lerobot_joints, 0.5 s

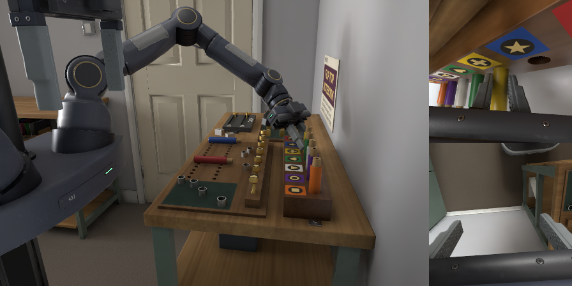R joints -23 2 -16 101 -20 80 11, 377 -251 1091, 0 0 -100, 0 100 0, 110. L joints 35 54 24 74 19 35 -93, 656 256 867, 49 -58 -64, 76 65 0, 20. Torso joints 498. Base. Camera 589 -552 1136, -21 92 -32, 98 21 -3
{"right_j1.pos": -23.1, "right_j2.pos": 2.4, "right_j3.pos": -15.7, "right_j4.pos": 100.7, "right_j5.pos": -19.6, "right_j6.pos": 80.2, "right_j7.pos": 11.4, "right_grip.pos": 100, "left_j1.pos": 34.6, "left_j2.pos": 53.8, "left_j3.pos": 23.8, "left_j4.pos": 74.2, "left_j5.pos": 19.3, "left_j6.pos": 34.9, "left_j7.pos": -93.1, "left_grip.pos": 19, "t1.pos": 498.2, "forward.pos": 0.0, "left.pos": 0.0, "turn_left.pos": 0.0}

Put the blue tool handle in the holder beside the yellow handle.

{"right_j1.pos": -23.1, "right_j2.pos": 2.4, "right_j3.pos": -15.7, "right_j4.pos": 100.8, "right_j5.pos": -19.6, "right_j6.pos": 80.2, "right_j7.pos": 11.4, "right_grip.pos": 100, "left_j1.pos": 35.3, "left_j2.pos": 52.2, "left_j3.pos": 23.9, "left_j4.pos": 75.2, "left_j5.pos": 19.3, "left_j6.pos": 35.6, "left_j7.pos": -93.1, "left_grip.pos": 29, "t1.pos": 498.3, "forward.pos": 0.0, "left.pos": 0.0, "turn_left.pos": 0.0}
